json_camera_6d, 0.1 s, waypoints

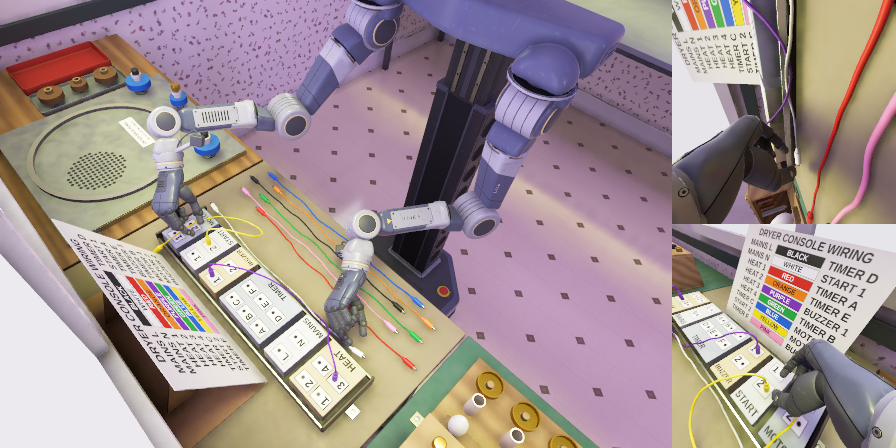R -326 4 1019, 39 69 61, -38 73 -57, 10, tips 15 29 124, 15 65 125, 7 43 74, -10 40 66, -22 39 60. L 41 240 951, 40 92 4, 83 -38 41, 11, tips 15 -29 125, 15 -65 126, 7 -44 75, -10 -40 66, -21 -39 59. Base. Camera 920, 7 -62 -78
{"right": {"position": [-0.326, 0.004, 1.019], "rotation": [0.838, 0.005, -0.545, -0.378, 0.727, -0.574], "gripper": 0.010, "thumb": [0.015, 0.029, 0.124], "index": [0.015, 0.065, 0.125], "middle": [0.007, 0.043, 0.074], "ring": [-0.010, 0.040, 0.066], "little": [-0.022, 0.039, 0.060]}, "left": {"position": [0.041, 0.240, 0.951], "rotation": [-0.393, 0.135, 0.910, 0.828, -0.377, 0.414], "gripper": 0.011, "thumb": [0.015, -0.029, 0.125], "index": [0.015, -0.065, 0.126], "middle": [0.007, -0.044, 0.075], "ring": [-0.010, -0.040, 0.066], "little": [-0.021, -0.039, 0.059]}, "base": [0.000, 0.000, 0.000]}

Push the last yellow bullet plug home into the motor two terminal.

{"right": {"position": [-0.346, -0.006, 1.012], "rotation": [0.977, -0.011, -0.214, -0.124, 0.784, -0.608], "gripper": 0.011, "thumb": [0.015, 0.028, 0.124], "index": [0.015, 0.065, 0.125], "middle": [0.007, 0.044, 0.073], "ring": [-0.010, 0.040, 0.066], "little": [-0.021, 0.039, 0.060]}, "left": {"position": [0.041, 0.240, 0.951], "rotation": [-0.393, 0.134, 0.910, 0.828, -0.377, 0.414], "gripper": 0.011, "thumb": [0.014, -0.028, 0.124], "index": [0.015, -0.065, 0.126], "middle": [0.007, -0.044, 0.075], "ring": [-0.010, -0.040, 0.066], "little": [-0.021, -0.040, 0.059]}, "base": [0.000, 0.000, 0.001]}
